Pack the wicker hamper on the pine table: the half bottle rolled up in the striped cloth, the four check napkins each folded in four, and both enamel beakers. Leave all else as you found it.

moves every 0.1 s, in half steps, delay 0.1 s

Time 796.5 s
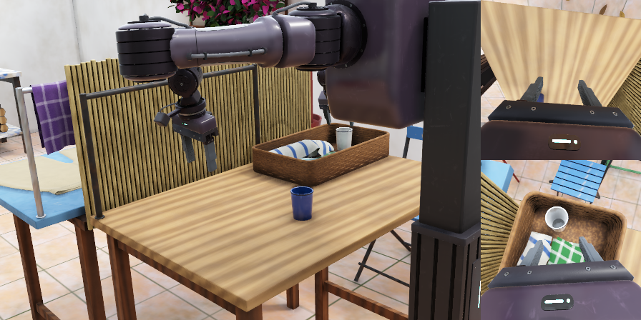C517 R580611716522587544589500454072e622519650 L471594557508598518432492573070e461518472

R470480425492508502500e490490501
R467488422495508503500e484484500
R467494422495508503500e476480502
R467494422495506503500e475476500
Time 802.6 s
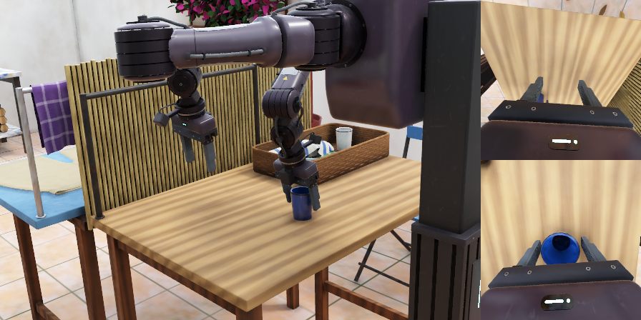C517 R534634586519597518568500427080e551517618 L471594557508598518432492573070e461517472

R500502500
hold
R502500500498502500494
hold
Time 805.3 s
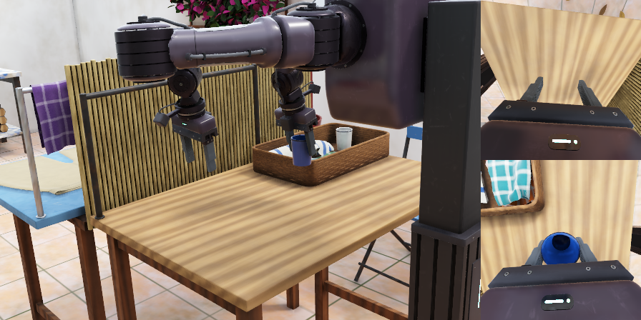C517 R537605615519597518568500427059e572494634 L471594557508598518432492573070e461518472

R523492573
R525494574
R527498574
R527498572e538490513
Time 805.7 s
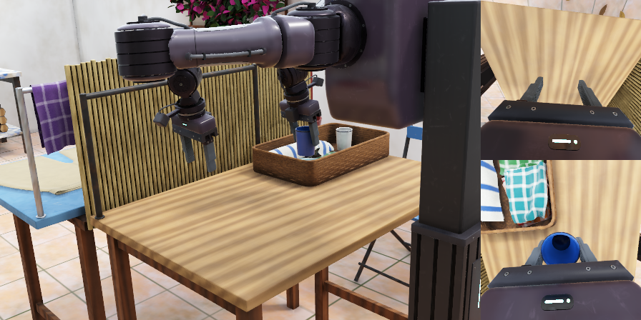C517 R542604632519597517568500427059e583492639 L471594557508598518432492573070e461517472

R525498572e536498513
R525498572e543518522
R525500572
R525498572
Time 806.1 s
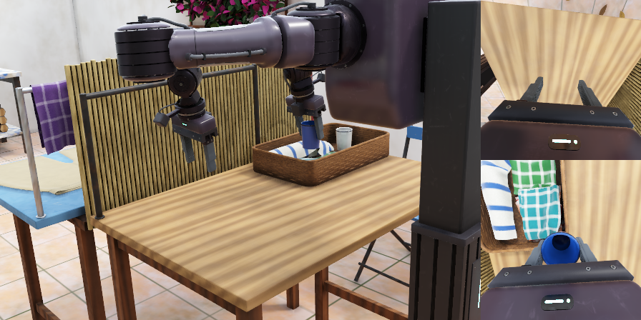C517 R548604649519597517568500427059e593493643 L471594557508598518432492573070e461518472

R525496572e537518515
R527498572e537522515
R529500571
R527498572e523516509
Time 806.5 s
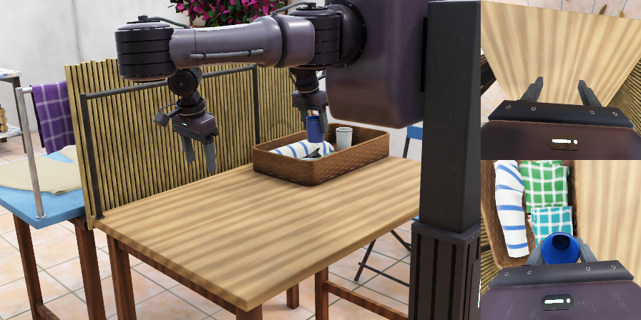C517 R554604665519597518568500427059e601496647 L471594557508598518432492573070e461517472

R530498569e527522509
R537500563
R546500558
R549498555e537520507
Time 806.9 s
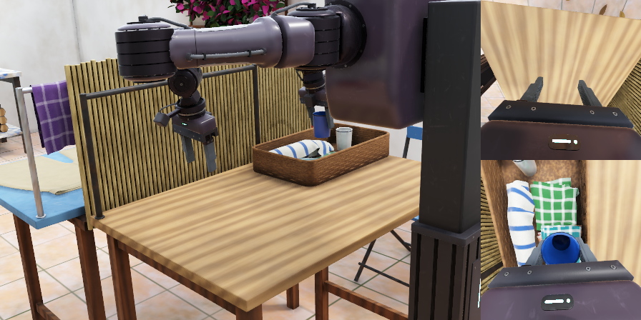C517 R561604681519597517568500427059e608500648 L471594557508598518432492573070e461518472

R553500554
R555502554
R555500554e530518503
R553500552e527518501
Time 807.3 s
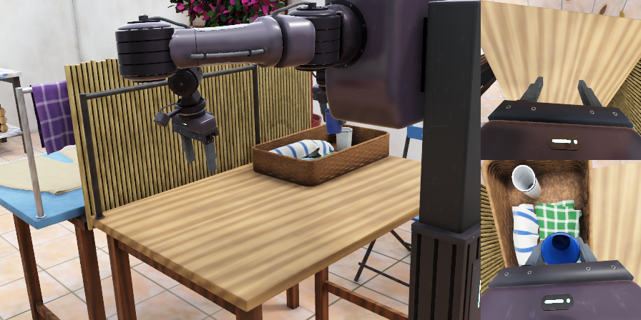C517 R573605694519597518568500427059e616503649 L471594557508598518432492573070e461517472

R555500552e523516500
R555500554e521520501
R555502552e515522502
R558504547
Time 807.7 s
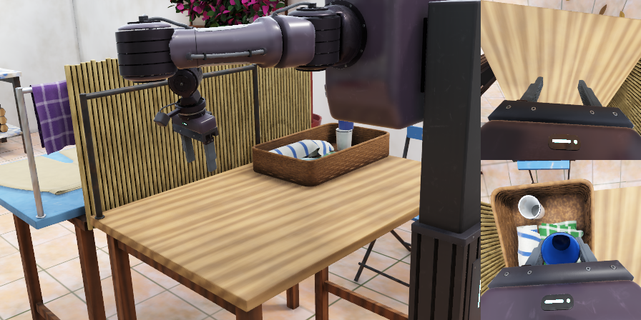C517 R586605706519597518568500427059e623507649 L471594557508598518432492573070e461518472

R559506543
R561512536e513522501
R555522527e511530501
R542530520e508530500
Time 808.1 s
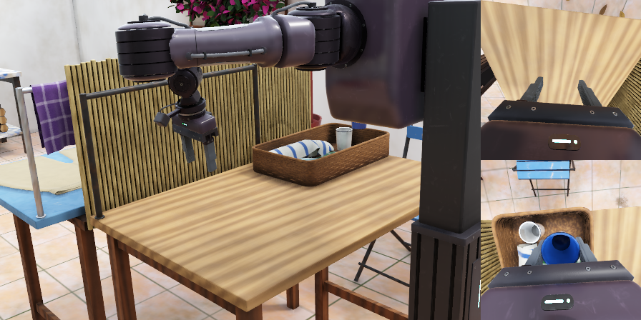C517 R599608716519597517568500426059e626511649 L471594557508598518432492573070e461517472

R525530510e500528502
R511526503e490518502
R504526499e486512503
R499528496
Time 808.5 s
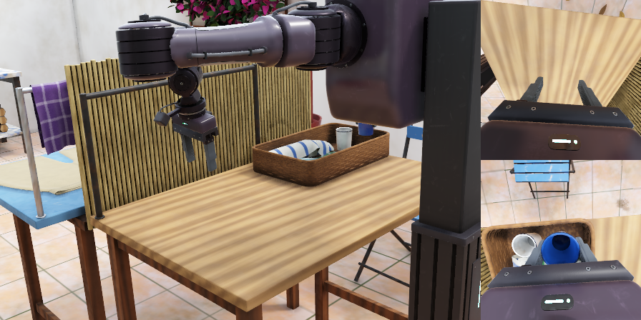C517 R604615719519597518568500427059e627516650 L471594557508598518432492573070e461517472

R499530494
R499530496
R501530498
R500528498
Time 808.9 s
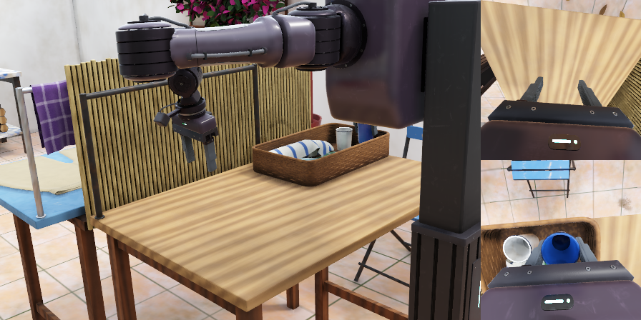C517 R604623718519597518568500427059e625520650 L471594557508598518432492573070e461518472

R499522496
R499518496
R499514496
R499510496
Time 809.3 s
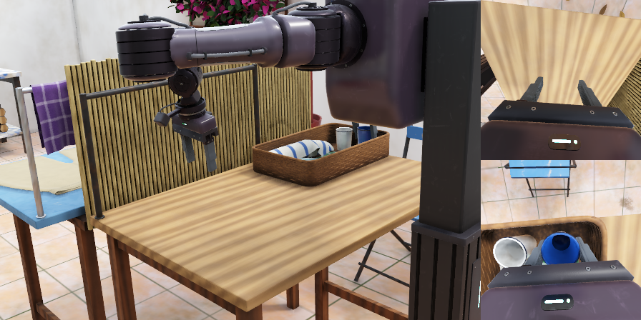C517 R604629718519597518568500427059e623523650 L471594557508598518432492573070e461517472

R501504498
hold
hold
hold
R499496496
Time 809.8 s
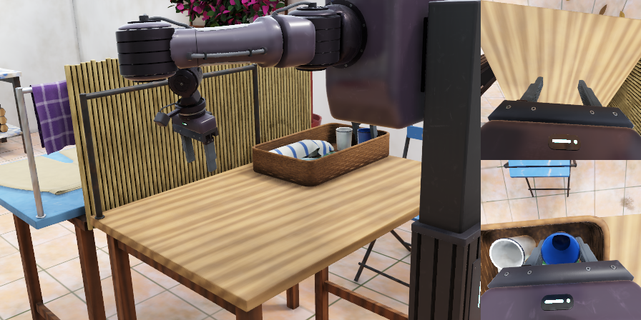C517 R604630718519597518568500427059e622524650 L471594557508598518432492573070e461517472

hold
R497494495
R496494493
hold
hold
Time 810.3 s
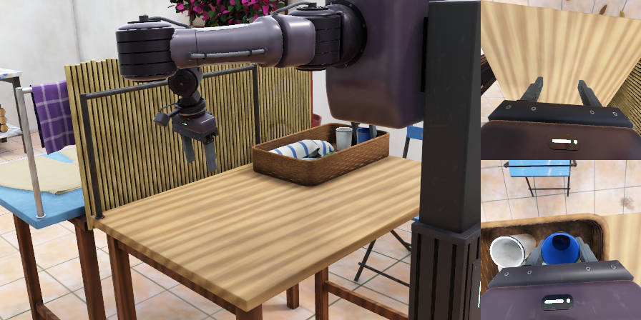C517 R603630718519597518568500427059e623524650 L471594557508598518432492573070e461517472

hold
R501500498
R504504499
R504504499498500500500
R501504498
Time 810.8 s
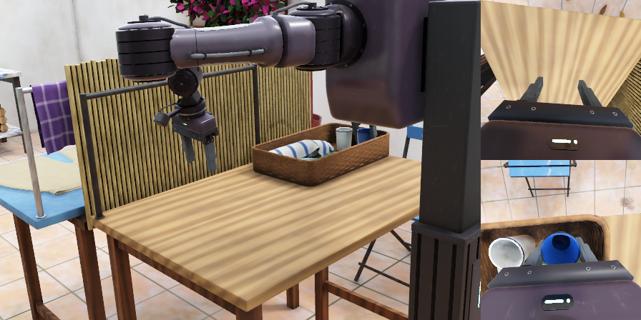C517 R604630718519597518568500427059e622524650 L471594557508598518432492573070e461518472

R499504496
R499502496
R499502496
R500502498
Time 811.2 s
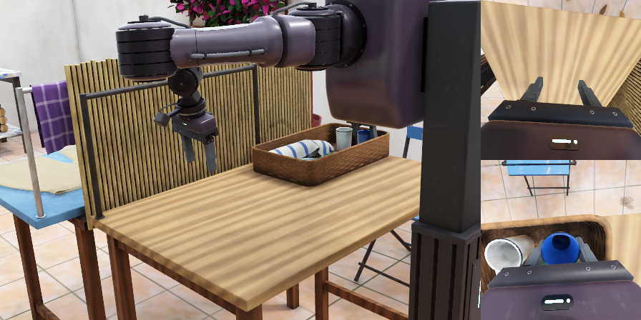C517 R604632718519597517568500427059e621525650 L471594557508598518432492573070e461518472

R500502498
R501502496
R501502496
hold
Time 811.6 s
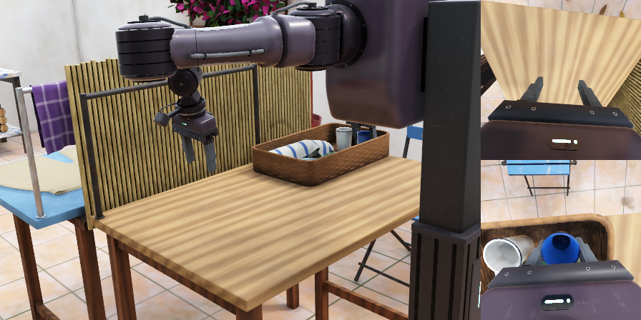C517 R604633718519597517568500427059e621526650 L471594557508598518432492573070e461517472

R501498498
hold
hold
hold
hold
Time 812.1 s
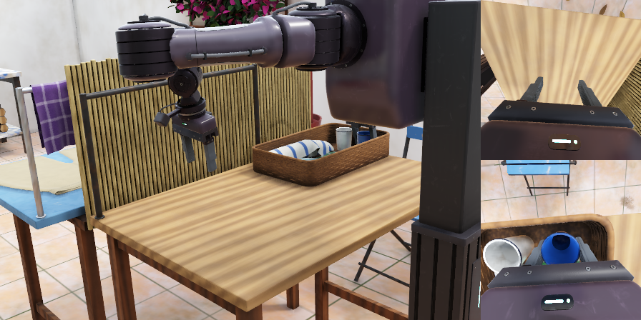C517 R604633718519597517568500427059e621526650 L471594557508598518432492573070e461518472

hold
R501498496502500500510
R501498496502500500507
hold
hold
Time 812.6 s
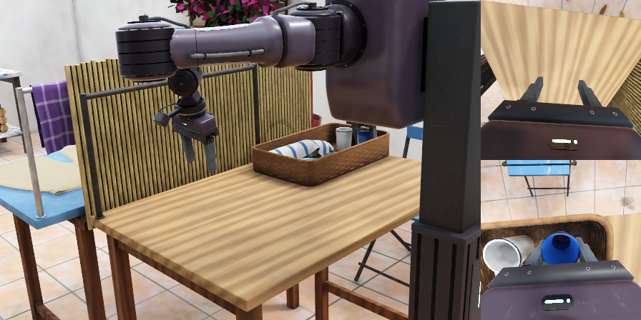C517 R604632718519597518568500427060e621526650 L471594557508598518432492573070e461517472

hold
hold
R500496498500500500506
hold
hold
